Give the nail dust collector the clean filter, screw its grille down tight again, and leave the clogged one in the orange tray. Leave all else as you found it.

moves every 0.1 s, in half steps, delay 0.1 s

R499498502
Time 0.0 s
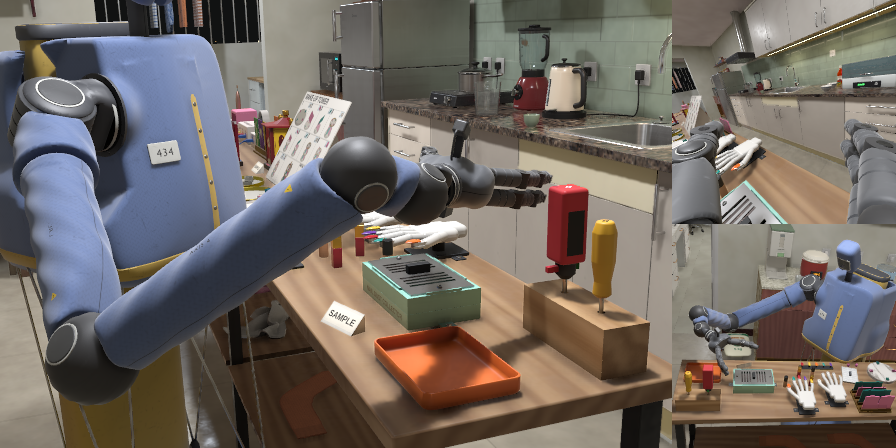C515 R551555533548507587584524452152t500408677i515590678m485590678e414599476

B499497504
B495488515
B491476529
B488466542
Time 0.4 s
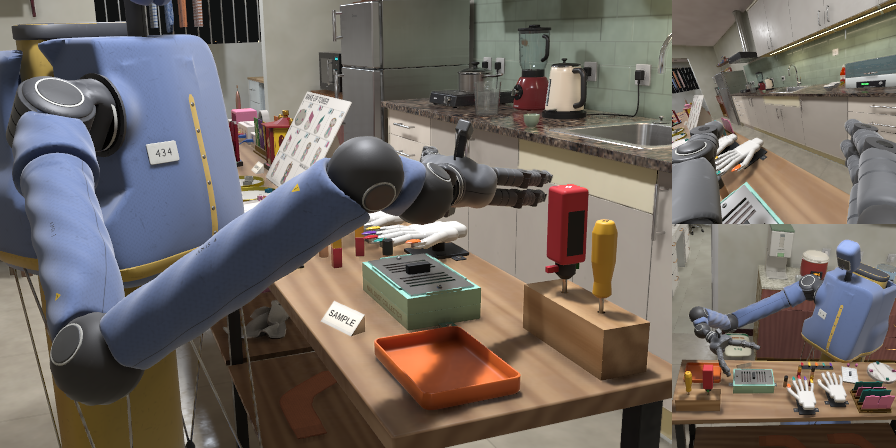C515 R552555536545507589586524454152t500408677i515590678m485590678e415599475

R496496501 B486458552
B484452559
B483450562
B484452560
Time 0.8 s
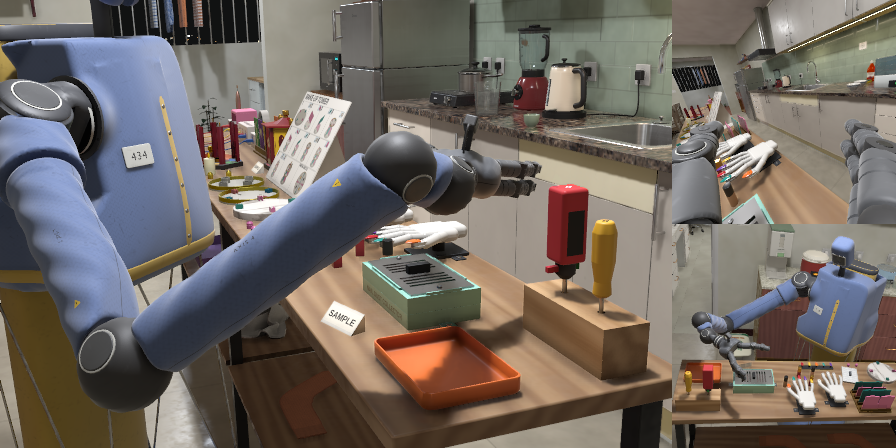C515 R552555554528507596593524471152t500408677i515590678m485590678e429600470

B485457554
B487464545
B491474533
B495485518
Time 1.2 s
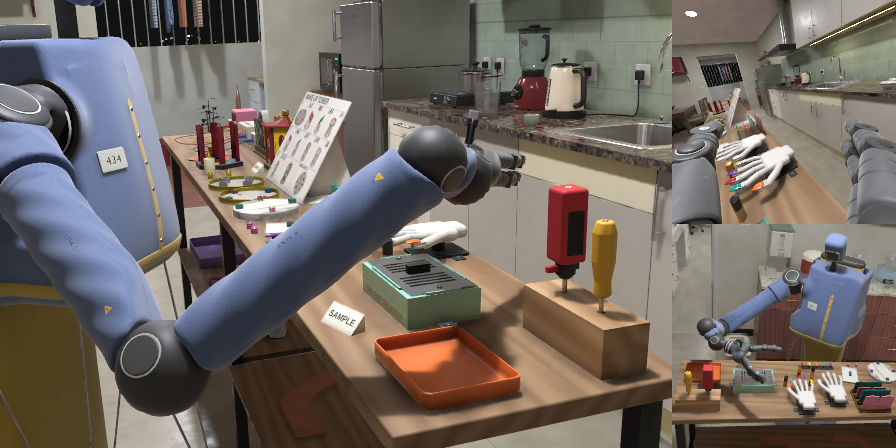C515 R550555568515507599596524484152t500408677i515590678m485590678e440599468

hold
hold
hold
R499500496494498500500t500508500i500492500m500492500
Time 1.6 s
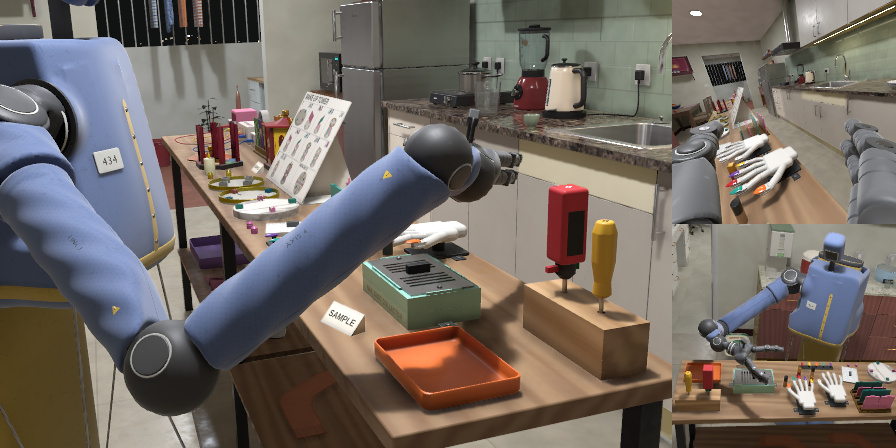C515 R550555569514507599596524484152t500408677i515590678m485590678e441599468

R502504491487496498500t500512500i500488500m500488500
R505508488478496496500t500511500i500489500m500489500e513428467
R508512485470494496500t500509499i500490499m500490499e516396456
R511514480465492496500t500507499i500489499m500489499e523386464
